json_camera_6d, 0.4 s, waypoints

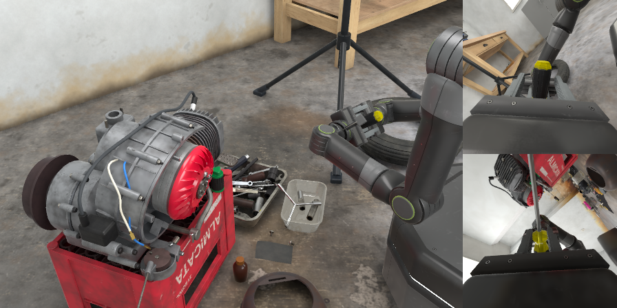R 355 -78 1468, -72 29 -64, 41 91 -5, 28. L 395 -100 1420, 74 -31 60, 42 91 -4, 62. Camera 1117, -4 -82 -58
{"right": {"position": [0.355, -0.078, 1.468], "rotation": [-0.563, 0.300, 0.770, 0.414, 0.909, -0.052], "gripper": 0.028}, "left": {"position": [0.395, -0.100, 1.420], "rotation": [0.531, -0.281, -0.799, 0.416, 0.908, -0.043], "gripper": 0.062}}

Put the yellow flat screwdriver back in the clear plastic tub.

{"right": {"position": [0.380, -0.079, 1.455], "rotation": [-0.651, 0.322, 0.688, 0.408, 0.912, -0.041], "gripper": 0.000}, "left": {"position": [0.413, -0.095, 1.421], "rotation": [0.433, -0.238, -0.869, 0.414, 0.909, -0.043], "gripper": 0.022}}
